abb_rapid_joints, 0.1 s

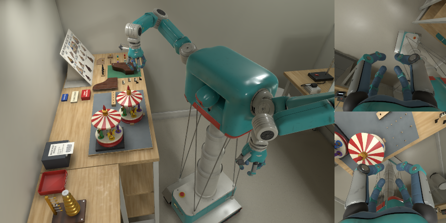R joints 66 108 -47 126 -64 95 47, 298 -412 304, -2 0 -100, -99 13 2, 40, tips 0 -27 123, 27 0 123, 0 27 123, -26 0 123. L joints 30 133 -25 143 -56 66 -1, 232 387 255, 0 -1 -100, 82 -58 0, 30, tips 0 22 123, 22 0 123, 0 -21 123, -22 0 123. Torso joints 512. Base. Camera 803 692 1010, -41 -64 -65, -85 53 2
T_ROB_R: MoveAbsJ [66.3,108.4,-47.0,126.5,-63.9,94.7,47.2], vmax, fine, tool0;
T_ROB_R: g_MoveTo 40.1;
T_ROB_R: Set_thumb [0.0,-26.7,123.0];
T_ROB_R: Set_index [26.5,0.0,123.0];
T_ROB_R: Set_middle [0.0,26.7,122.8];
T_ROB_R: Set_ring [-26.1,0.0,122.9];
T_ROB_L: MoveAbsJ [29.8,132.5,-25.4,143.0,-56.4,65.9,-1.2], vmax, fine, tool0;
T_ROB_L: g_MoveTo 30.0;
T_ROB_L: Set_thumb [0.0,21.9,123.4];
T_ROB_L: Set_index [21.7,0.0,123.2];
T_ROB_L: Set_middle [0.0,-21.5,123.3];
T_ROB_L: Set_ring [-21.8,0.0,123.3];
Set_torso [511.7];
Set_base [0.0,0.0,0.0];

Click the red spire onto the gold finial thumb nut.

Stop;
